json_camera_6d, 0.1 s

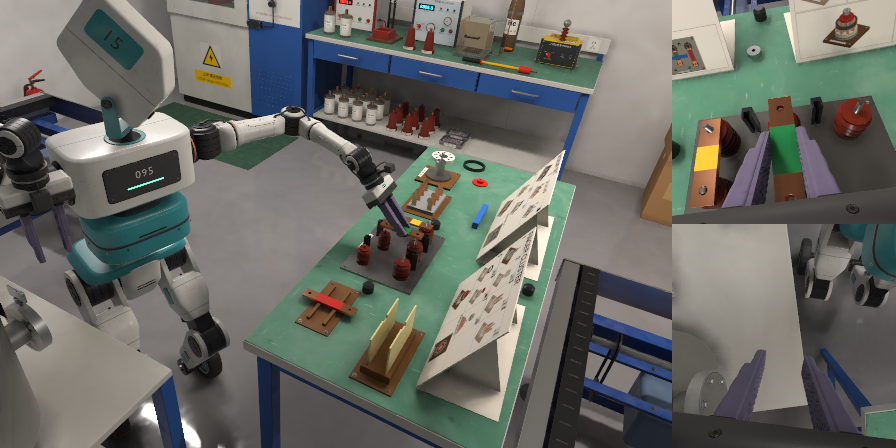R -599 57 1055, -5 83 56, 71 -36 61, 44. L 210 17 1537, 55 82 17, -47 47 -74, 29. Base. Camera 938, 6 -83 -56
{"right": {"position": [-0.599, 0.057, 1.055], "rotation": [-0.705, -0.428, 0.566, 0.707, -0.363, 0.607], "gripper": 0.044}, "left": {"position": [0.210, 0.017, 1.537], "rotation": [0.691, -0.325, -0.646, -0.475, 0.470, -0.744], "gripper": 0.029}, "base": [0.000, 0.000, 0.000]}

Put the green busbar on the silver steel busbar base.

{"right": {"position": [-0.599, 0.057, 1.055], "rotation": [-0.705, -0.428, 0.566, 0.707, -0.362, 0.607], "gripper": 0.044}, "left": {"position": [0.209, 0.020, 1.539], "rotation": [0.691, -0.325, -0.646, -0.475, 0.470, -0.744], "gripper": 0.000}, "base": [0.000, 0.000, 0.000]}
